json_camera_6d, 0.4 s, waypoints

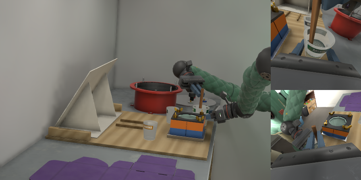R 293 18 2033, 33 57 -76, -92 2 -38, 11. L 293 121 2064, -91 19 36, 33 -17 93, 68. Base. Camera 576, 7 -98 -21
{"right": {"position": [0.293, 0.018, 2.033], "rotation": [0.202, -0.825, -0.528, -0.923, 0.019, -0.384], "gripper": 0.011}, "left": {"position": [0.293, 0.121, 2.064], "rotation": [-0.242, -0.966, -0.095, 0.327, -0.173, 0.929], "gripper": 0.068}, "base": [0.000, 0.000, 0.000]}

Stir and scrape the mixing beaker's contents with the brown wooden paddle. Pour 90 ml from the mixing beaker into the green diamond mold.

{"right": {"position": [0.297, 0.006, 2.091], "rotation": [0.203, -0.825, -0.528, -0.925, 0.015, -0.380], "gripper": 0.000}, "left": {"position": [0.295, 0.121, 2.064], "rotation": [-0.240, -0.966, -0.093, 0.328, -0.171, 0.929], "gripper": 0.064}, "base": [0.000, 0.000, 0.000]}
